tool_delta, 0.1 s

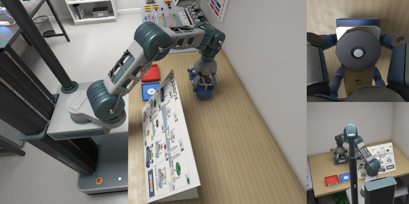R 221 641 605, 0 100 0, 77 0 -64, 100, tips 0 -59 157, 60 0 157, 0 60 157, -59 0 157. Base. Camera 1553, -4 80 60, 100 5 0

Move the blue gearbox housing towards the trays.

R535472494500501500485t500531493i452500486m500452486r547500486 B500500500
